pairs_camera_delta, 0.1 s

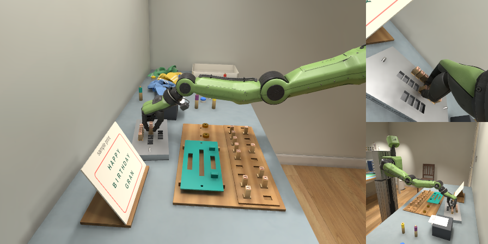R -122 23 973, -16 79 60, -99 -11 -11, 2, tips 15 34 124, 16 56 126, 7 45 63, -10 43 56. Base. Camera 482, 3 -91 -42

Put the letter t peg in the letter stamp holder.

position x=+0 y=+0 z=+0 rotation rx=+0.0 ry=-0.1 rz=+0.0 grip=-1 index index_x=+0 index_y=+1 index_z=+1 middle middle_x=+0 middle_y=+0 middle_z=+0 ring ring_x=+0 ring_y=+0 ring_z=+0
